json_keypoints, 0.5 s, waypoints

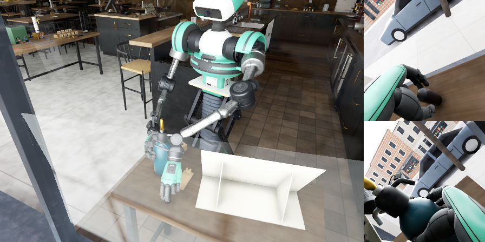R 520 78 125, 10 99 0, 99 -10 0, 86, tips 15 -9 124, 21 91 126, 4 92 126, -13 91 122, -28 91 109. L 639 230 53, 0 1 -100, -87 -49 0, 39, tips 15 -20 124, 24 -74 126, 6 -74 125, -10 -40 66, -22 -39 59. Base. Camera 1124 704 802, -66 -55 -52, -65 76 2
{"right": {"points": [507.7, -41.6, 125.6, 467.5, 83.1, 125.3, 572.4, 72.3, 125.4], "thumb": [15.1, -8.9, 123.9], "index": [20.6, 91.1, 125.8], "middle": [3.9, 92.2, 125.9], "ring": [-12.6, 91.0, 121.6], "little": [-27.9, 90.6, 108.8]}, "left": {"points": [639.4, 229.6, 173.1, 613.5, 215.7, 53.0, 665.2, 245.0, 53.2], "thumb": [15.0, -19.7, 124.1], "index": [24.1, -74.2, 125.6], "middle": [5.8, -74.0, 125.0], "ring": [-9.9, -40.2, 66.0], "little": [-21.6, -39.3, 59.4]}, "base": [0.0, 0.0, 0.000]}

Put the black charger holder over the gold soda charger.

{"right": {"points": [507.4, -41.3, 126.9, 474.9, 82.8, 125.9, 565.0, 73.3, 125.6], "thumb": [17.5, 0.4, 126.9], "index": [20.2, 84.0, 126.3], "middle": [3.9, 90.8, 125.9], "ring": [-12.9, 87.9, 121.8], "little": [-27.9, 90.5, 108.9]}, "left": {"points": [639.3, 230.6, 164.3, 627.0, 223.3, 44.3, 652.6, 237.5, 44.4], "thumb": [15.4, -28.4, 124.0], "index": [23.8, -62.7, 125.4], "middle": [5.9, -63.4, 124.9], "ring": [-9.9, -40.2, 66.1], "little": [-21.5, -38.7, 59.5]}, "base": [0.1, -0.1, 0.000]}
